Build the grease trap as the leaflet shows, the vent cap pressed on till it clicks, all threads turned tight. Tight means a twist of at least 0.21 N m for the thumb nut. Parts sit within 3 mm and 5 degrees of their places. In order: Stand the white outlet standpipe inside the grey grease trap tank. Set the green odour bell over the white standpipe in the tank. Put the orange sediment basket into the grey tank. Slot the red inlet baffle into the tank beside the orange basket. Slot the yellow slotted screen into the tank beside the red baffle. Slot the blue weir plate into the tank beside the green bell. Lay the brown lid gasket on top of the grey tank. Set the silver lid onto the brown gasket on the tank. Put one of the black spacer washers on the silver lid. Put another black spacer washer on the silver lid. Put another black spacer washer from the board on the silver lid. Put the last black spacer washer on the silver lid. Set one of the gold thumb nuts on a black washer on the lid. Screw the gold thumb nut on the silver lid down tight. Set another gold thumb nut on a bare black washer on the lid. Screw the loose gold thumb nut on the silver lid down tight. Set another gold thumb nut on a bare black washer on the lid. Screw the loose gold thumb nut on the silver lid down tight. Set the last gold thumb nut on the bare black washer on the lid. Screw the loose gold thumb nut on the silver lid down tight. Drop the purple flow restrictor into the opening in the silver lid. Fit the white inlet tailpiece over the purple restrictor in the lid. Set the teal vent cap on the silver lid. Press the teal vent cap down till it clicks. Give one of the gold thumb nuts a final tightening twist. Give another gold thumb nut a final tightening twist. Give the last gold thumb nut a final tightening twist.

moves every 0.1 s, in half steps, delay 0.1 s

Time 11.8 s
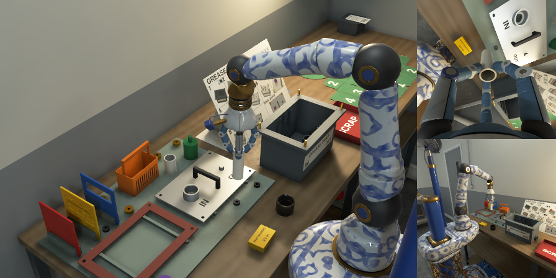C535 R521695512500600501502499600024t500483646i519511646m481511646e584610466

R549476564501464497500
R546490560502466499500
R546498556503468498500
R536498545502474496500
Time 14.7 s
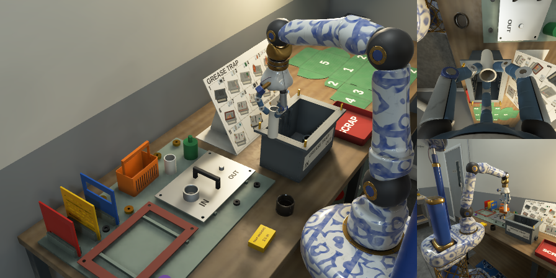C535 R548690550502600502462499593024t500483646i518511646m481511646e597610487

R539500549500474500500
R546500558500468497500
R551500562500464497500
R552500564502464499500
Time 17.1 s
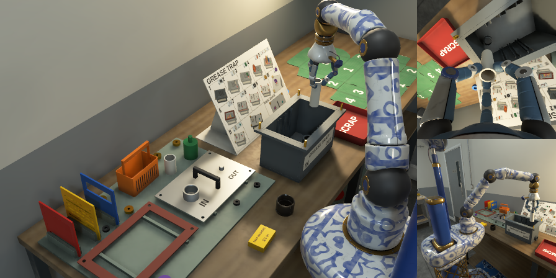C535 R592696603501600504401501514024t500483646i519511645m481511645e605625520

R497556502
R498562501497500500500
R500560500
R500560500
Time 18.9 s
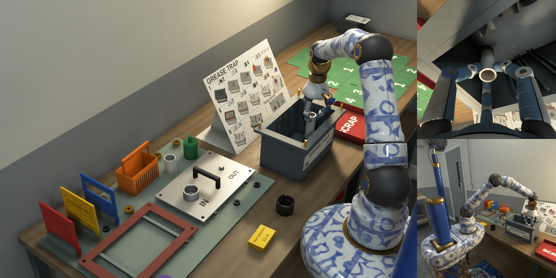C535 R591730603502600503401502514024t500483646i519511645m481511645e605632529

R500512500
R500512500
R498510501i472486482m528484481
R500508500
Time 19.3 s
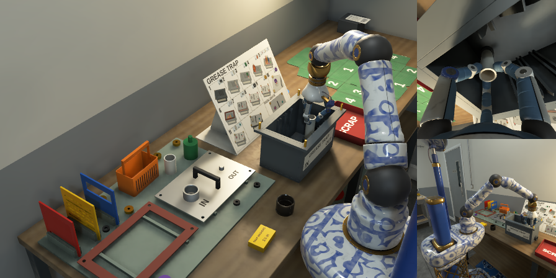C535 R591733603502600502401502514024t500483646i519511645m481511645e605633530

R501508502
R501510502
R500510500
R500510500
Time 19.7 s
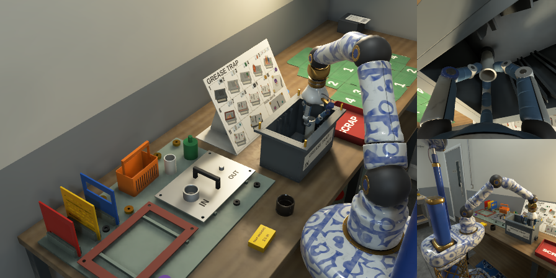C535 R591735603502600502401502514024t500483646i518511645m481511645e605634531

R500510500
R500510500
R500510500
R500498500
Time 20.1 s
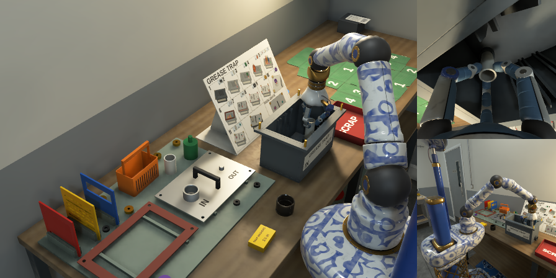C535 R591736604502600503401502514024t500483646i518511645m481511645e604635532

R499498498
hold
hold
hold
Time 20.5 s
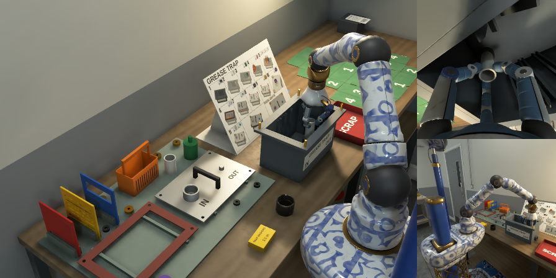C535 R591736603502600503401502514025t500482646i519511645m480511646e604635532

hold
Rt500511495i484492492m517491491
Rt500501500i498499500m502499500
Rt500499500i501500500m499500500
Rt500499500i501501500m499500500
Rt500498499i501501499m499501499
Ri502501500m499501500
Rt500496500i503502500m497502500
Rt500497500i502501500
Rt500496500m499501500
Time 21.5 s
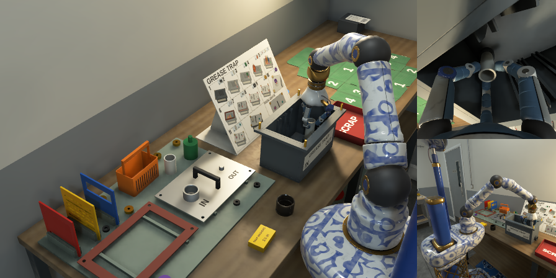C535 R591736603502600503401502514032t500478646i522513646m477513646e604635532

Rt500497500
Rt500497501i500500501
Ri501500501
Rm500500501
Rt500499500
hold
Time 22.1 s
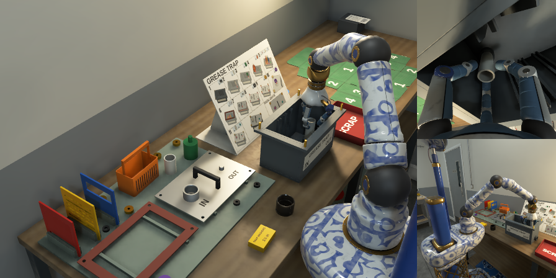C535 R591736603502600503401502514038t500473647i523513646m476514646e604635532

R500490500t500505500i496498500m504498500
R500468500m505497500
R500446500t500501500i499500500m502499500
R500434500t500506498i493496497m508495497
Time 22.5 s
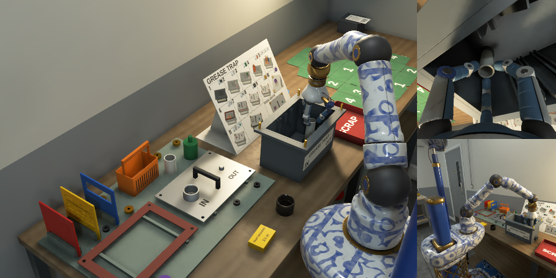C535 R591732603502600503401502514031t500477647i521512646m479512647e605634531

R500432500t500501500i499499500m502499500
R498432501t500503499i496498499m504498498
R489436491500506500500t500499501i501501502m498501501
R468444476501520502500i501501501
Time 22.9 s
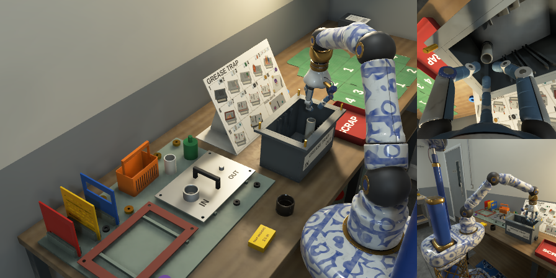C535 R591717603502600503401502514024t500479646i517510646m483510645e605630526

R446458457502534503500
R427474444502544503500
R419486437501548504500
R418488435501550504500
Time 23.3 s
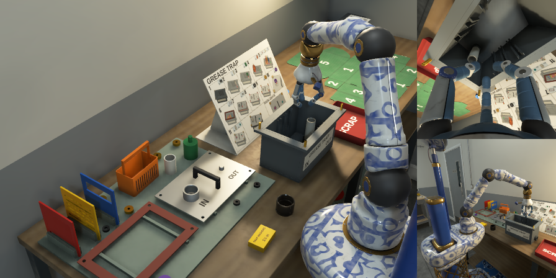C535 R578709594501600505408499540027t500478647i519511647m481511646e600623517

R417488436501552504500
R414490440502554506500
R410492448502554506500
R404494457502556506500
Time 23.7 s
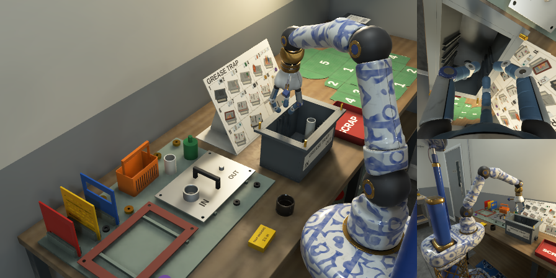C535 R560707580500600507431495572027t500478647i519511647m481511646e594618508

R401496467500558507500
R398498473500558507500
R397502482501558509500
R397510492501556509500
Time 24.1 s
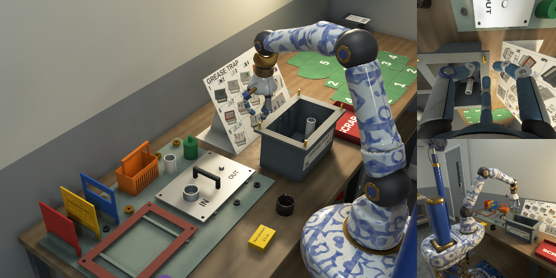C535 R538706573499600508468492594027t500478647i519511647m481511646e585619505

R397518499501556509500
R401526508501554509500
R403534519501550509500
R406540526501548509500
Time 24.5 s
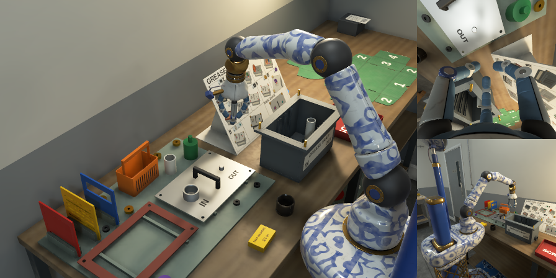C535 R516711574497599510508490599027t500478647i519511647m481511646e573626508

R406542529501548509500
R409542530501548509500
R411544530501546509500
R412546532501544509500
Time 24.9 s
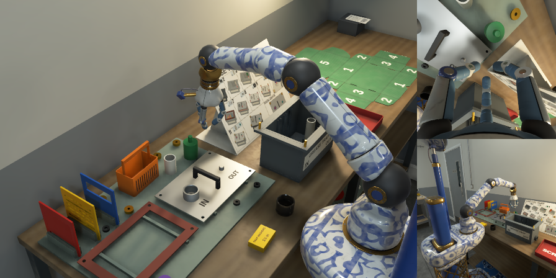C535 R496720580496599511543492590027t500478647i519511647m481511646e557642515

R432548525502534506500
R463552514502520503500
R490540507
R501520504
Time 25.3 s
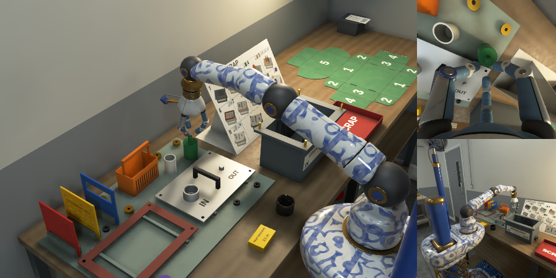C535 R484730584496599513561492579027t500478647i519511647m481511646e547663520

hold
hold
hold
hold
R497510507498500501500
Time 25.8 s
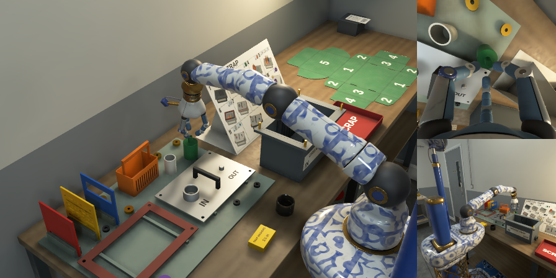C535 R484732584495599513561492579027t500478647i519511647m481511646e546664520

R495524513
R498530514
R499526506
R498522501
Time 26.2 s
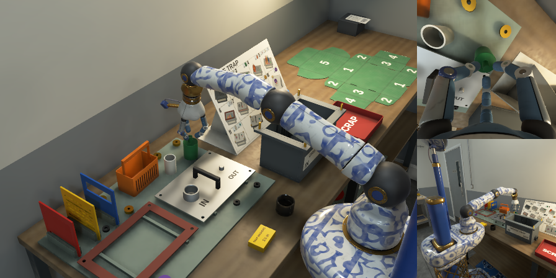C535 R483736586495599513561493579027t500478647i519511647m481511646e546669523

R498520501
hold
hold
hold
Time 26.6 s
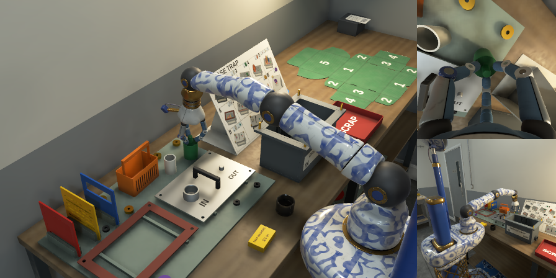C535 R483740586495599513561493579027t500478647i519511647m481511646e546671523

R500500500
Rt500503500i498498500m502499500
Rt500505500i496497500m504498500
Rt500505500i496497500m504498500
Rt500505500i495497500m504498500
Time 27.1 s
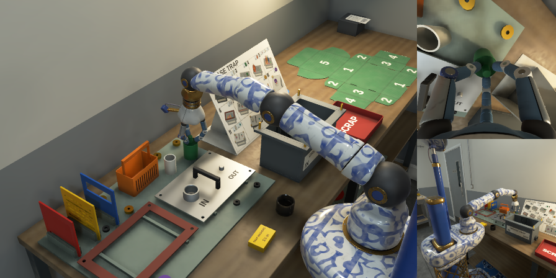C535 R483740586495599513561493579023t500481647i517510647m483510647e546671523

Rt500505500i495498500m504498500
Rt500505500i495498500m504498500
Rt500501500i499500500m504497500
Rt500505497i494496496m506497497
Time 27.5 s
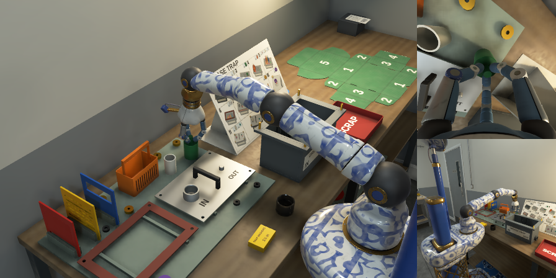C535 R483740586495599513561493579013t500486647i513508647m487508647e546671523

Rt500514492i483489488m516491489
Rt500518490i478487485m520488485
Rt500516491i479488487m520489487
Ri480488487
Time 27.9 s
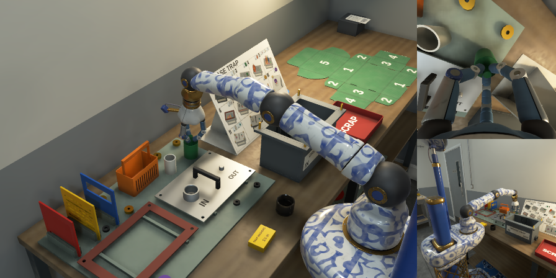C535 R483740586495599513561493579010t500488646i511507646m488507646e546671523

hold
hold
R502482499
R502464499
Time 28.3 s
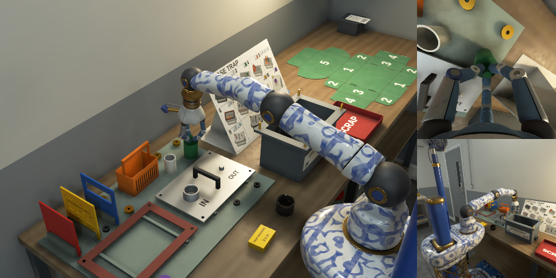C535 R483740586495599513561493579010t500488646i511506646m488507646e546671523

R505446497
R508434494
R514418488
R519408482
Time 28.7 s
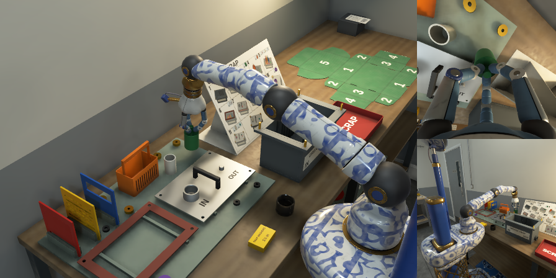C535 R484727585495599513561493579010t500488646i511506646m488507646e547666522

R522402480t500517491i479488486m520488486
R522402480t500516491i480489487m519489487
R520408483t500518490i478487485m522487485
R519414485t500520488i475486482m524486482
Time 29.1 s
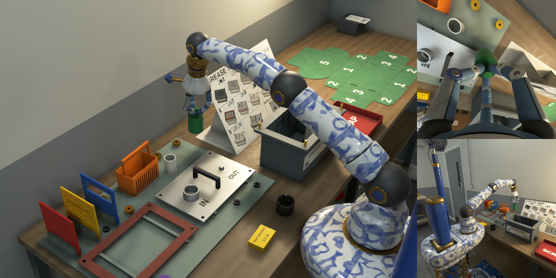C535 R489706581494599513561493579010t500488646i511507646m488507646e551653518

R515434487t500522487i473484480m527484480
R510456490
R505480497
hold
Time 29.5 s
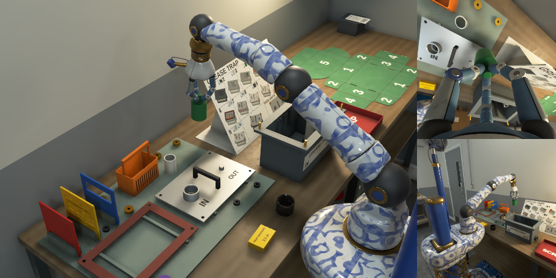C535 R491694579495599513561493579009t500488646i511506646m488507646e553648516

hold
hold
B500503500
B500513500
B500525500
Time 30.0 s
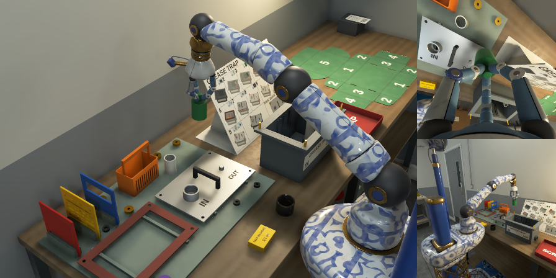C535 R491693579495599513561493579009t500488646i511506646m488507646e552649516

B500535500
Rt500517491i480488487m521488486 B500540500
Rt500515492i481489488m519489487 B500538500
B500530500
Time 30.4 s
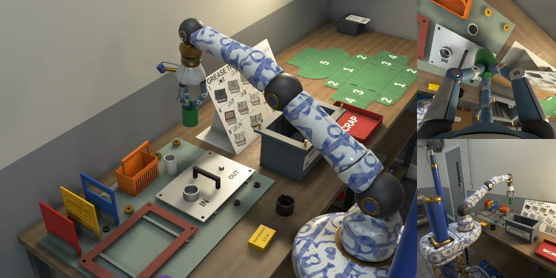C535 R483693568495599513561493579009t500488646i511507646m488507646e544649506

B500519500
hold
hold
hold
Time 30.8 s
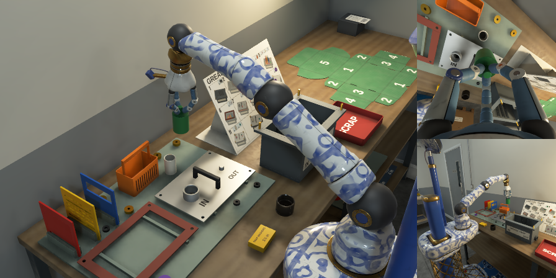C535 R477693560495599513561493579010t500488646i511507646m488507646e538649498

hold
hold
hold
R517500507
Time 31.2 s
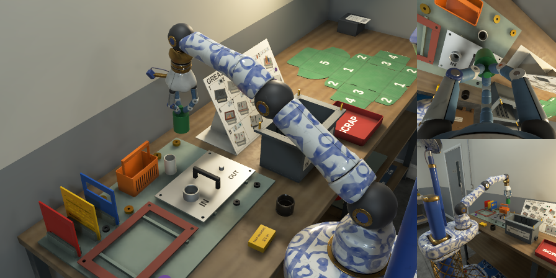C535 R477694561495599513561493579010t500488646i511507646m488507646e539649499

R537500515
R564498526t500517491i480488487m521488486
R581498536t500519489i477487484m523487483
R593498540t500517491i480488487m521488486
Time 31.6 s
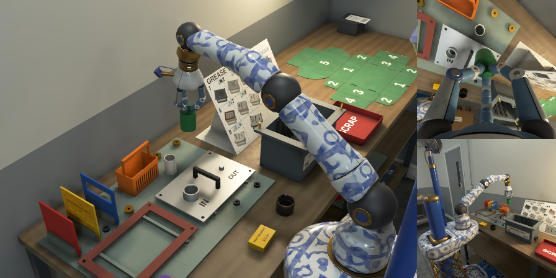C535 R485694564495599513561493579010t500488646i511507646m488507646e544642498

R597498542t500519489i477487484m523486483
R599498541499500498500t500521487i475485481m526485480
R599498543t500520488i476486483m524486482
R600498545t500516491i481489488m519489487
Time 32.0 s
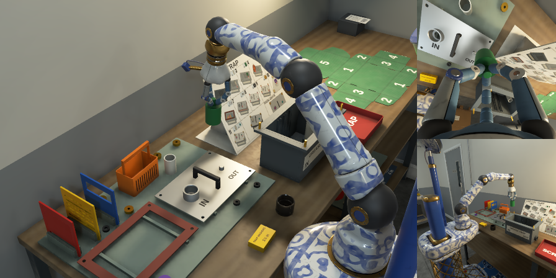C535 R505694573495599512561494579009t500488646i511506646m488507646e555634498

R600500542
R599500541
R597498542
R599498543
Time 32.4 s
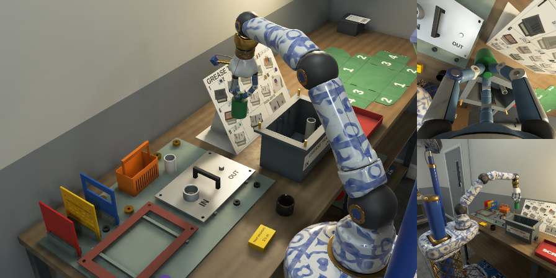C535 R527694582495599512561494579010t500488646i511507646m488507646e564630501

R600500542499500498500
R598500539
R599500541499500498500
R601500537
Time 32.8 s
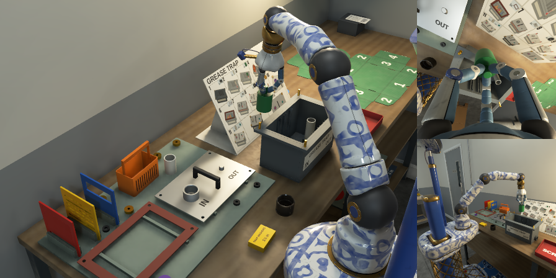C535 R549693591495599511561494579010t500488646i511507646m488507646e573631505

R602498534497500500500
R603498533496500498500
R601500532496500498500
R601502530496500498500
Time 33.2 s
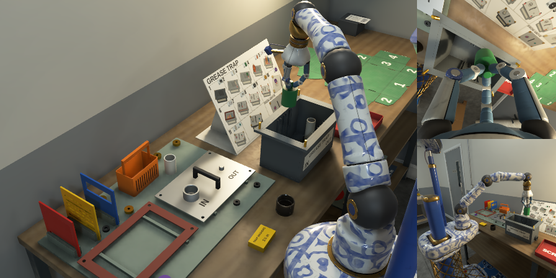C535 R571693599496599509561496579010t500488646i511507646m488507646e581635512

R594504527496500498500
R564518519
R531534510
R509524503m520488487
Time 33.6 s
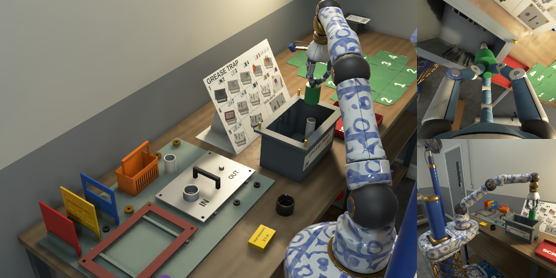C535 R589695604496600506561497579010t500488646i511507646m488507646e589642519

hold
R500500500
hold
R499504498
